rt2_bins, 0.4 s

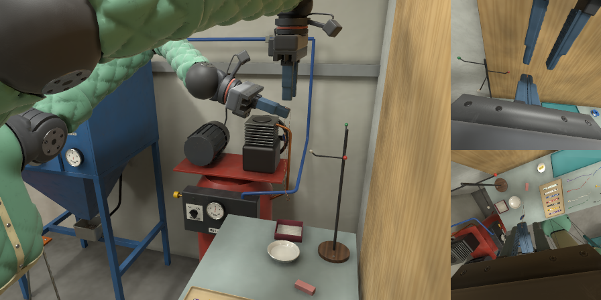R 720 349 1303, 0 0 -100, -9 -100 0, 28. L 708 362 1256, 95 -8 -29, -8 -100 0, 0. Camera 821 -387 1461, -30 88 -37, 95 31 -3

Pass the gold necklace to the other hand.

0 116 74 160 128 128 128 190 127 135 126 128 131 128 255
